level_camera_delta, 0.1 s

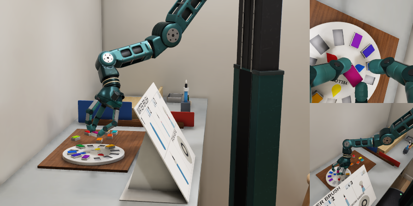R -201 454 1697, -40 84 -36, -90 -29 33, 31, tips 0 -25 152, 18 10 151, -22 13 153. Camera 567, 0 21 98, 100 -1 0

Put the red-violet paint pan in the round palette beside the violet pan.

R497484465500531493497t500503499i501500500m503498499
